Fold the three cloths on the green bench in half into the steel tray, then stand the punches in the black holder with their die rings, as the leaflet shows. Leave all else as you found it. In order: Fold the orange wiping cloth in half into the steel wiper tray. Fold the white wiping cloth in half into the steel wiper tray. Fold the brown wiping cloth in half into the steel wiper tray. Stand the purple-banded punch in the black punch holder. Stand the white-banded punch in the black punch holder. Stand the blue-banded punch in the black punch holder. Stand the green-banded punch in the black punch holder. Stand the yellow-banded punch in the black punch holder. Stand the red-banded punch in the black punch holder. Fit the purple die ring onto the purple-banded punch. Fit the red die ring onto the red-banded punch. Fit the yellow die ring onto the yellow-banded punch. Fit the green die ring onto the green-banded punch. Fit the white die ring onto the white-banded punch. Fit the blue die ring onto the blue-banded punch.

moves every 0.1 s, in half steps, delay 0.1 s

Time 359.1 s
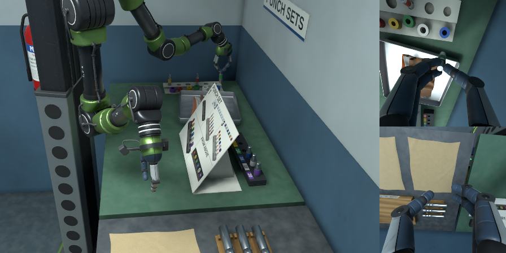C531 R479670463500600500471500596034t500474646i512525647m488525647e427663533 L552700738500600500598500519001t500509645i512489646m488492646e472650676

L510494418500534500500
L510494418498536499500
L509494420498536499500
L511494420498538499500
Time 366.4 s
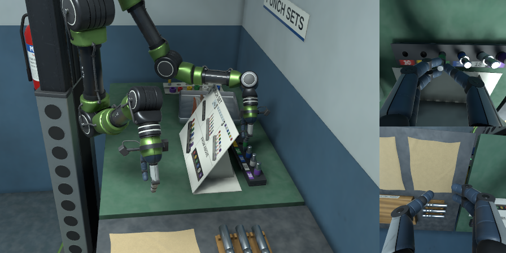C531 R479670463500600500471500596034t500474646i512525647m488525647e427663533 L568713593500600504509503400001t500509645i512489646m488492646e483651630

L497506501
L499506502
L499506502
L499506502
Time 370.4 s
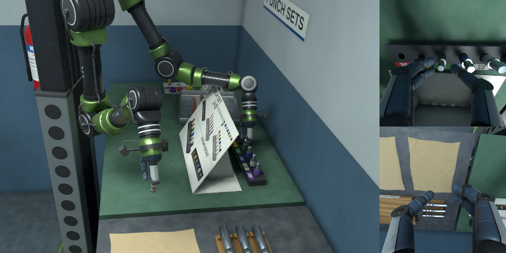C531 R479670463500600500471500596034t500474646i512525647m488525647e427663533 L568717593500600504509503400030t500524645i512476646m488477647e483651630

L499474502
L499472502
L499470502
L497472501
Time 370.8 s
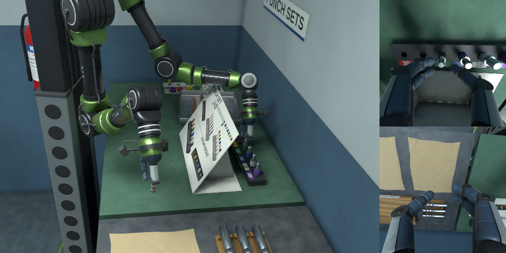C531 R479670463500600500471500596034t500474646i512525647m488525647e427663533 L568714593500600503509503400030t500524645i512476646m488477647e483651630

L497476501
L497484501
hold
hold
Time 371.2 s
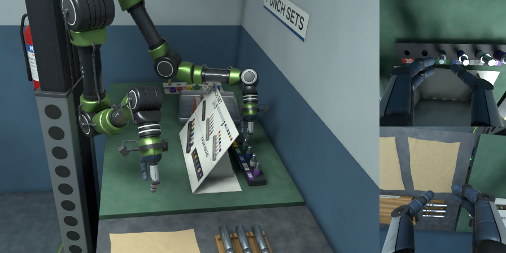C531 R479670463500600500471500596034t500474646i512525647m488525647e427663533 L568710593500600503509503400030t500524645i512476646m488477647e482651630

hold
hold
R497494501 L499492502
R497480501e501482498 L499480502e503480499
R497462501e501464498 L499462502e503462499
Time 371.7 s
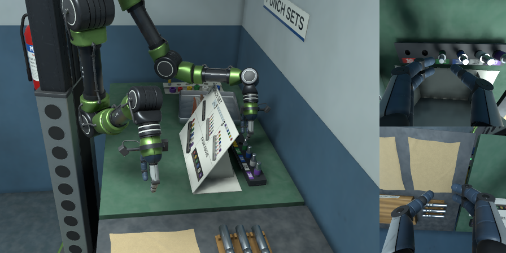C531 R479670463500600500471500596034t500474646i512525647m488525647e427663533 L568709593500600504509503400030t500524645i512476646m488477647e482651630

R499448502e501450498 L497448501e503448499
R497446501e500446500 L496448503e503444499
R497456501e499454502 L496458503e503454499
hold
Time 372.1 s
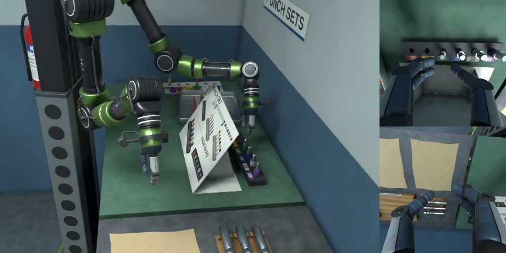C531 R479662462500600500471500596034t500474646i512525647m488525647e427657533 L568701593500600504509503400030t500524645i512476646m488477647e483644630

L497488501
hold
hold
hold
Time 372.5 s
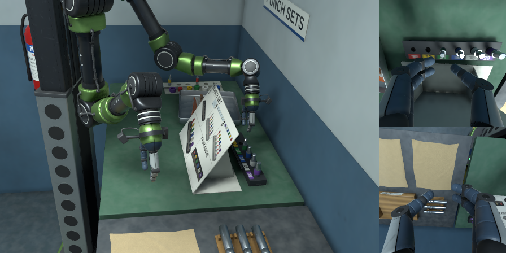C531 R479660462500600500471500596034t500474646i512525647m488525647e427653533 L568700593500600504509503400030t500524645i512476646m488477647e482641630

L497498519500494500500t500502500i500499500m500498500
L495498536498490499500t500503500i500497500m500497500
L495498554496484500500t500503500
R498498504 L495500560496482500500
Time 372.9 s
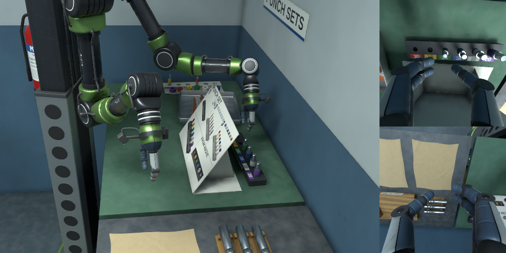C531 R479660462500600500471500596034t500474646i512525647m488525647e427653533 L568699596500600503512503401034t500526645i512475646m488475647e482641631

L494498566496478500500
L494500571496478500500
L494498575498480499500
L495498580498484499500
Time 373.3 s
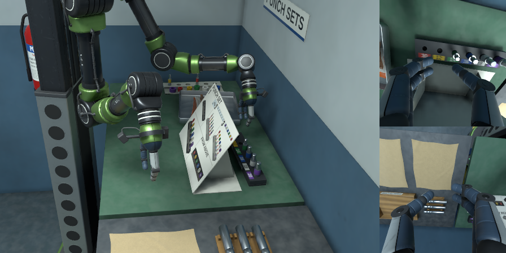C531 R479660463500600500471500596034t500474646i512525647m488525647e427653533 L567699606500600500524500403036t500527645i512474646m488474647e478644635

L495500585500486500500
L497502590500486500500
L496504592500486500500
L496504597500486500500
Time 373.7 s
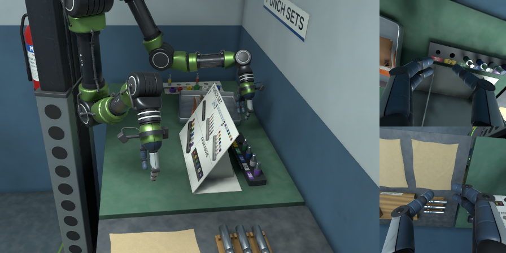C531 R479660463500600500471500596034t500474646i512525647m488525647e427653533 L567700620500600500532500405036t500527645i512474646m488474647e475645640

L494502597500486500500
L489502597502484501500
L479502595502480501500
L473502594502476501500
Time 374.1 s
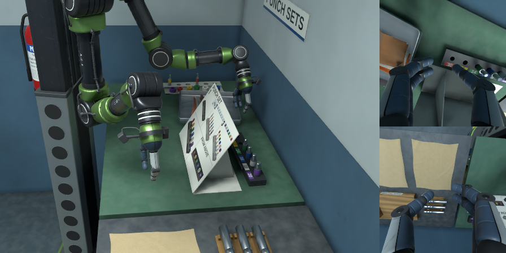C531 R479660463500600500471500596034t500474646i512525647m488525647e427653533 L566700636500600500540500408036t500527645i512474646m488474647e473646644

L462502593500470500500
L455502594500466500500
L446504594501464498500
L439502595502462501500
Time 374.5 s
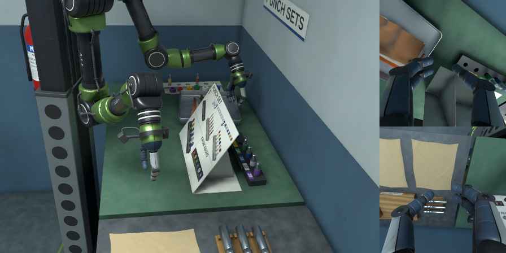C531 R479660463500600500471500596034t500474646i512525647m488525647e427653533 L560701651500600499554500416036t500527645i512474646m488474647e467648648

L432502596502462501500
L426502597502462501500
L424502598500460500500
L420502596500460500500
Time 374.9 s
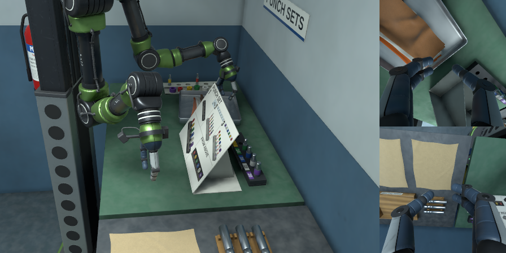C531 R479660463500600500471500596034t500474646i512525647m488525647e427653533 L550702667500600500571500430036t500527645i512474646m488474647e458651649

L418502596500460500500
L419504594502460501500
L422504593502460501500
L426502590502460501500
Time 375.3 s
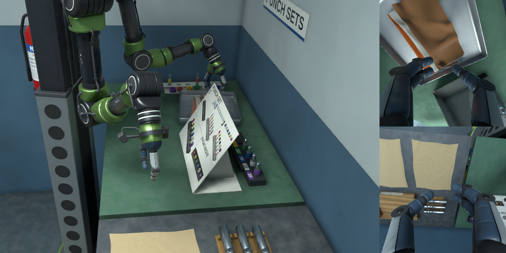C531 R479660463500600500471500596034t500474646i512525647m488525647e427653533 L537702682500600499585499447036t500527645i512474646m488474647e449652648

L427502587502460501500
L431502584502458501500
L433504580502458501500
L435502577502458501500
